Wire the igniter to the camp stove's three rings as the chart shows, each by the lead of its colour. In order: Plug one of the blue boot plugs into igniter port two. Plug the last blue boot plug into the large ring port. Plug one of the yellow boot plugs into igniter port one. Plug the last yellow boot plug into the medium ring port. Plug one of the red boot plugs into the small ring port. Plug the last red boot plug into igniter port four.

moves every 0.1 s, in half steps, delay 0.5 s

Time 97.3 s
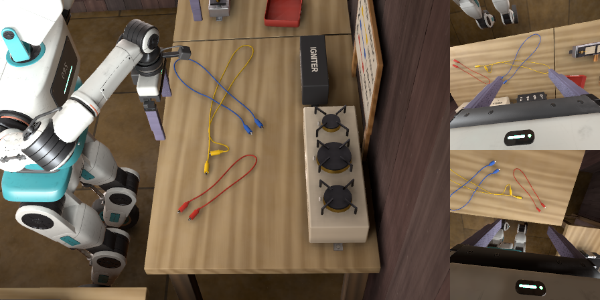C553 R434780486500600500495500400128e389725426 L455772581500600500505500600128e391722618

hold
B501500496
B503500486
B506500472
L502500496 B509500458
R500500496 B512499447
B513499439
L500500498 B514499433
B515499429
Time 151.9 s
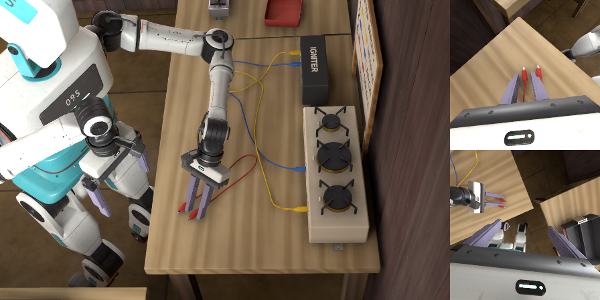C553 R416780432500600500444500417128e347725404 L443854458469586460422500562032e465795559

hold
hold
hold
hold
L502480498e506480501
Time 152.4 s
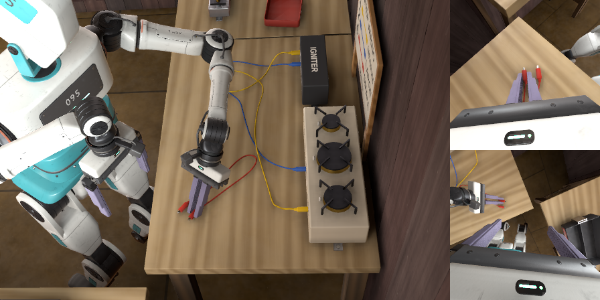C553 R415780432500600500444500417128e347725404 L443854458469586460422500562013e465795560

L504454500500498500500e508472501
L511432507500488500500
L524424518500474500500
L549446537500454500500
L570478552502436500500
L579494561500426502500
L581496562500424500500
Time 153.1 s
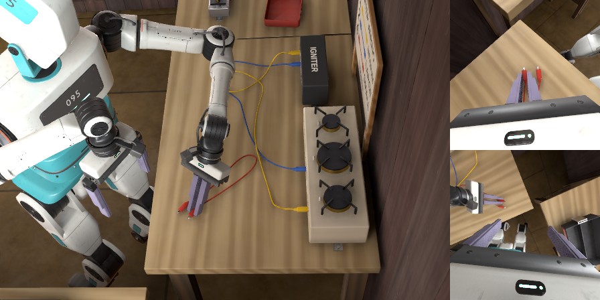C553 R416780432500600500444500417128e347726404 L444850458469586460421500561013e466792560

L581498563500424500500
L580498565500424500500
L580498567502426500500
L578496567502426500500
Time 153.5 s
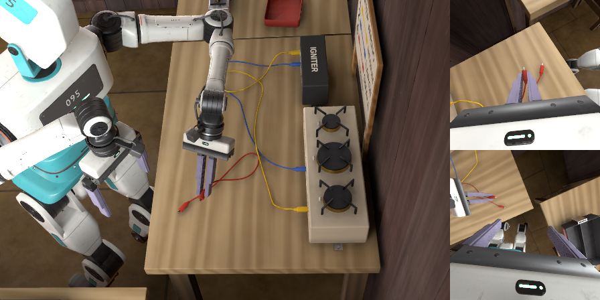C553 R416780432500600500444500417128e347726404 L454838465484587453405500531013e466786572

L578496569500424500500
L578496571500424500500e495492510
L578496571500424500500e500492500
L576498573500424500500e505492490
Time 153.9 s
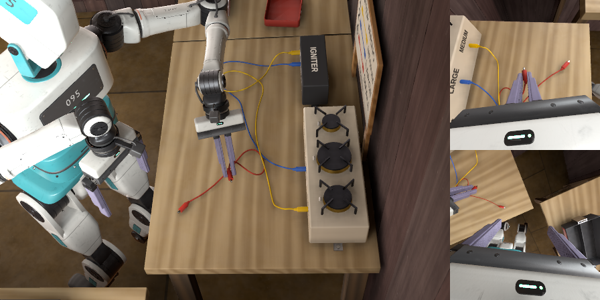C553 R416780432500600500444500417128e347726404 L472838480513586451404500474013e462784588

L574502573502424500500e507500487
L570504569502430500500
L558522547500450500500
L544538524500474498500
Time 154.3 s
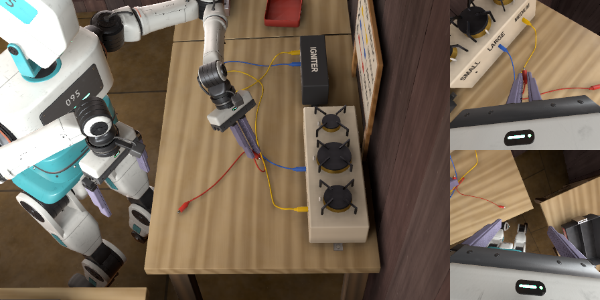C553 R416779432500600500444500417128e347725404 L490837495537586466434500425013e460782593

L529538509500490498500
L518528500
L508514499
L502504500
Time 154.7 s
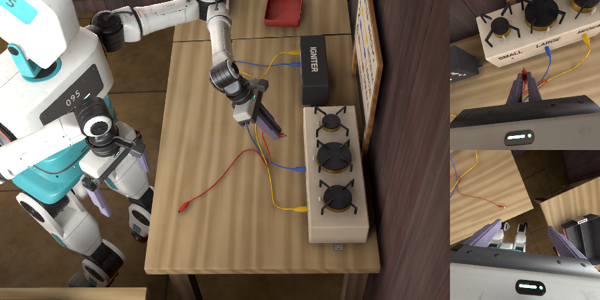C553 R416779432500600500444500417128e347725404 L505837509548587489478500402013e461782590

hold
hold
hold
hold
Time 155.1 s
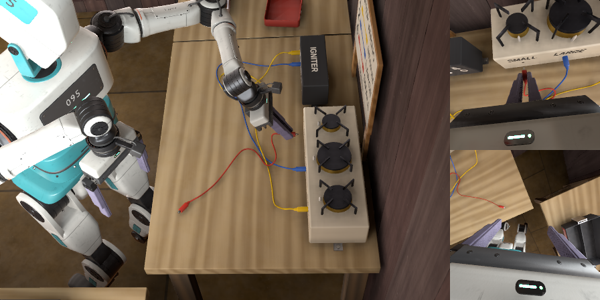C553 R416780432500600500444500417128e347725404 L514844514550587498497500400013e462785588

hold
L508498499502500500500
L518498500
L518500500
L514500499
L514500499
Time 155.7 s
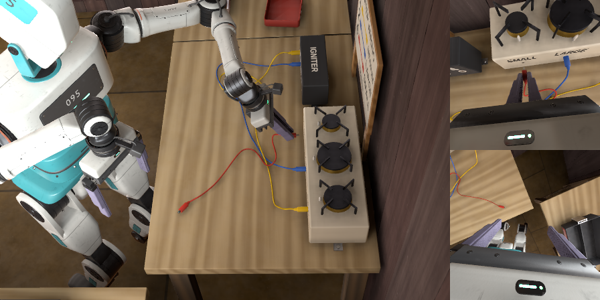C553 R416780432500600500444500417128e347725404 L514845514550587498497500400013e462785588

L514500499
L518498500500500496500
L524496500499502494500
L534496501499500490500
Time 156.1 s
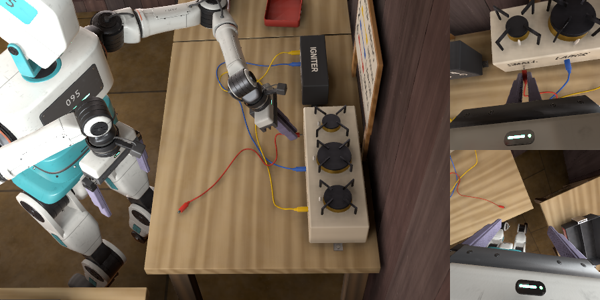C553 R416780432500600500444500417128e347725404 L517845514550587499497500400013e462785587

L540494504499500488500
L538494503
hold
hold
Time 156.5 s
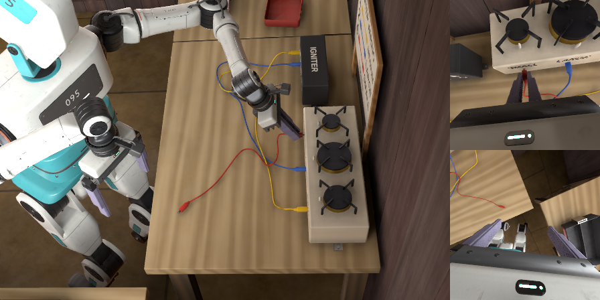C553 R415779432500600500444500417128e347725404 L519845514549587499497501400013e462785586

L522494502499498492500
L508496501498498496500
L500498500498498498500
L494500499
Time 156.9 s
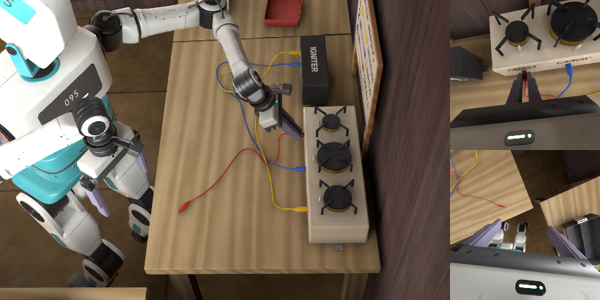C553 R415779432501600500444500417128e347725404 L520845514550587499495501400013e462785586

L494500499
hold
L494500499500500502500
hold
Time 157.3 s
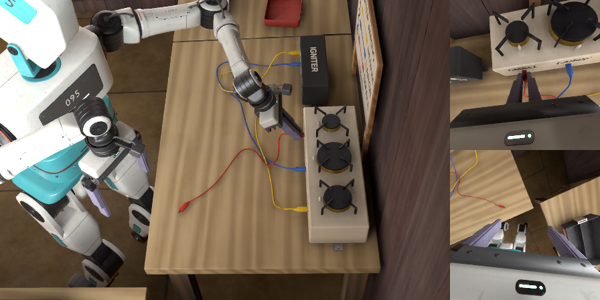C553 R415779432500600500444500417128e347725404 L520845514550587499496501400013e463785586

hold
L492500499500500502519
hold
hold
L496498500
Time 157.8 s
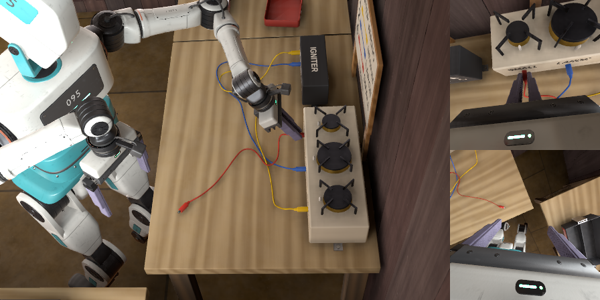C553 R416780432500600500444500417128e347725404 L520845514551586498497500400013e462785587

hold
hold
hold
L488482501
L474462500500502500500
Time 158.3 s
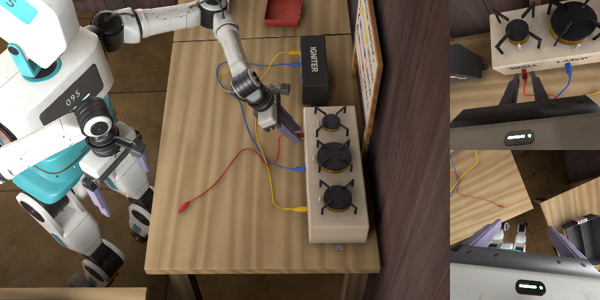C553 R415780432500600500444500417128e347725404 L519845514550586498496500400032e462785587

L455448490500512500500
L438448478500526500500
L427466459502548500500e492482525
L421492443502566500500e492486521
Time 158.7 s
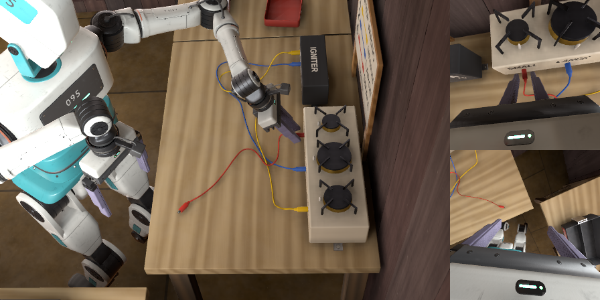C553 R416780432500600500444500417128e347725404 L519845514550586498497500400032e462785587

L416502434500574502500
L413504436500574502500
L413504436500574502500
L413504436500574502500
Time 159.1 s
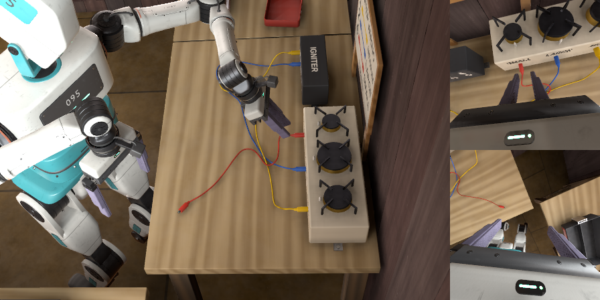C553 R416780432500600500444500417128e347725404 L509835511550586493486500401032e461782590

L413504438500576502500
L411504440500576500500
L411502442498574500500
L411504442500574502500e518502459
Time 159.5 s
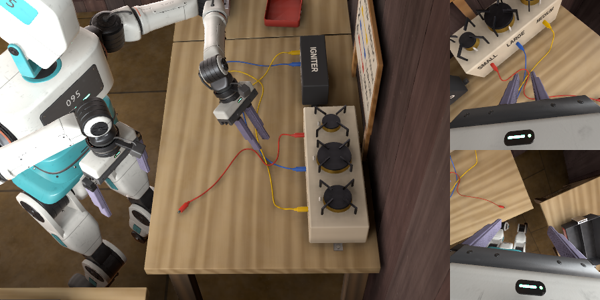C553 R416780432500600500444500417128e347726404 L493833500542586472443501418032e460781594

L411506444500576502500e519504445
L412508446500576500500
L414520450500572500500
L420532455500568500500
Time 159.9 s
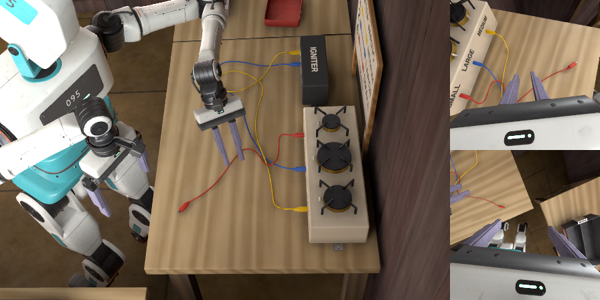C553 R416780432500600500444500417128e347726404 L471835484516587453405501469032e461782591

L437532466498554500500
L456526478498538500500
L477514488500520500500
hold
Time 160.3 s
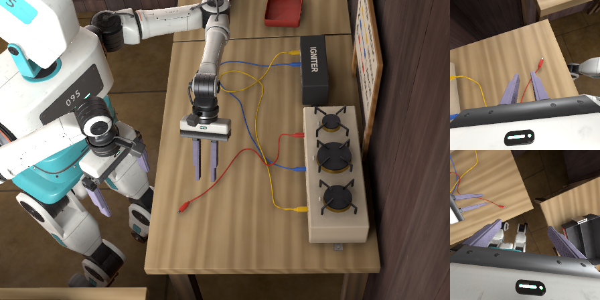C553 R416779432500600500444500417128e347725404 L451836472487587452404500526032e465784579

hold
hold
hold
hold
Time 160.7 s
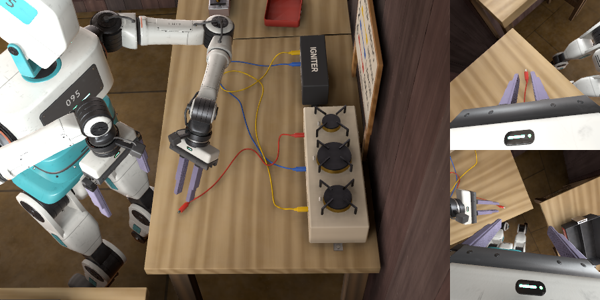C553 R416780432500600500444500417128e347725404 L437842464468587461423500563032e466789565

hold
hold
L500520500
L502540500500498500500
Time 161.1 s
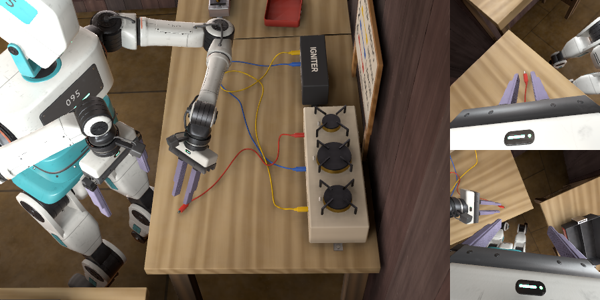C553 R416780432500600500444500417128e347725404 L436843463467587462424500565032e466789564

L500544500
L500538500
L500532500
L500522500
L500512500
hold
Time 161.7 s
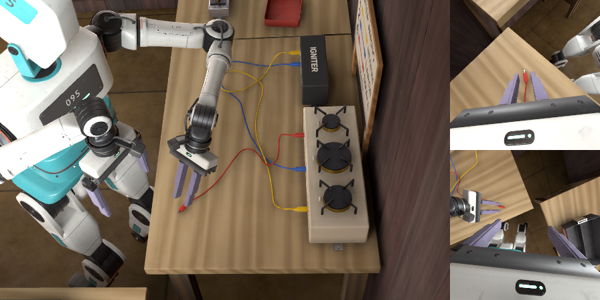C553 R416780432500600500444500417128e347725404 L436847463468587462424500565032e466791564

hold
L500502500500500500468
hold
hold
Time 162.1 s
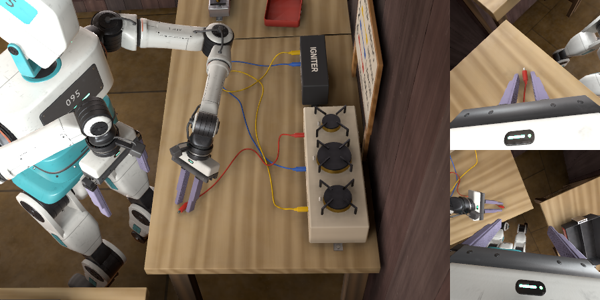C553 R416780432500600500444500417128e347725404 L436854463468587462424500565032e465794564

hold
hold
hold
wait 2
L502478500
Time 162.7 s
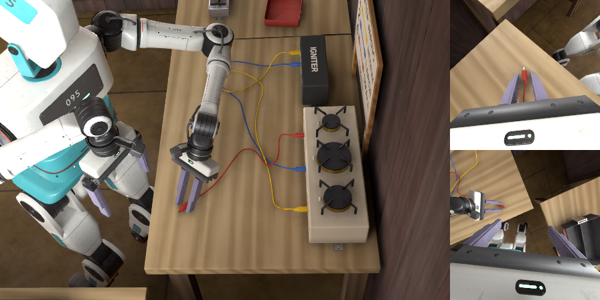C553 R415780432500600500444500417128e347725404 L436854464468587462424500565022e465794564

L504452502500498500500
L513430513500490500500
L523424530500478500500
L545450554500462500500
L562480572500448502500e483472605
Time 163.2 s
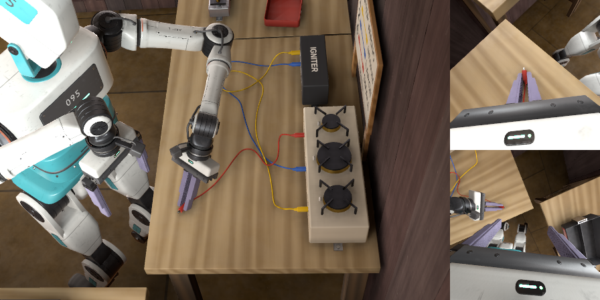C553 R416780432500600500444500417128e347725404 L436854464468587462424500565012e465794564

L569496583500442502500
L571498585500440500500
L571498585502440500500
L571498587502442500500
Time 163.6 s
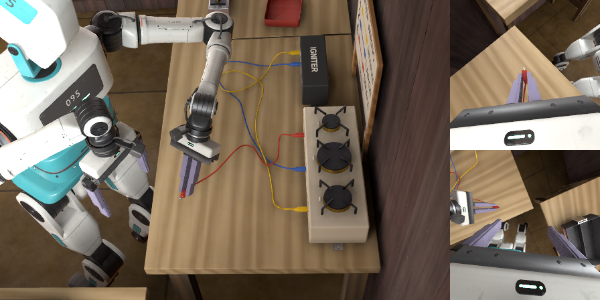C553 R416780432500600500444500417128e347725404 L440839468473587458416501554012e466788569

L571498587500442500500
L571498587500440500500
L570498589502440500500
L570498589502440500500
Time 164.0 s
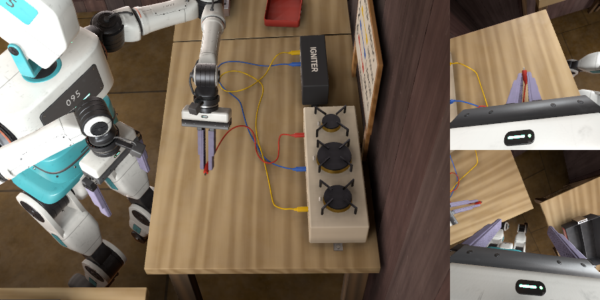C553 R416780432500600500444500417128e347726404 L456838487494586450401500512013e460783593

L570498591500440500500
L570498593500440500500
L568498592502442500500
L568498592502442500500
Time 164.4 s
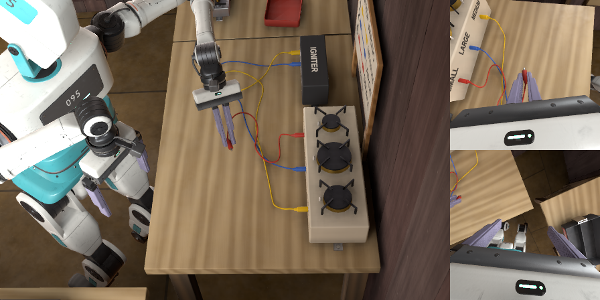C553 R416780432500600500444500417128e347726404 L472837506517586452406500467013e449778611

L568498592502440500500
L566498594500440498500
L566500594500440498500
L564504588502444500500
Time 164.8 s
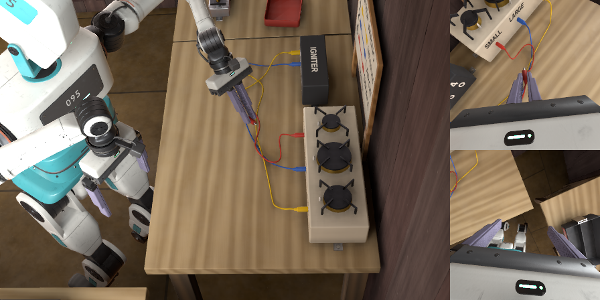C553 R415780432500600500444500417128e347726404 L487837527536586465431499428013e439774621

L557520563502460500500
L545538536500476498500
L531538515
L518528502500498500500
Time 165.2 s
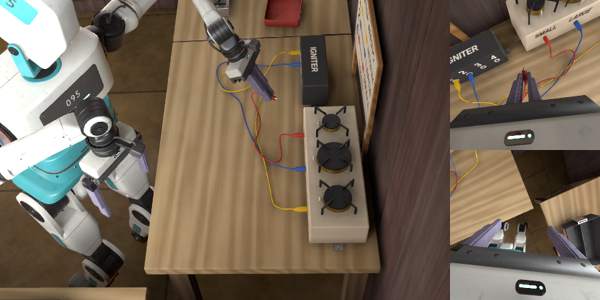C553 R416780432500600500444500417128e347726404 L502837548548586484470500405013e434772624

L508516499
L502506498
hold
hold
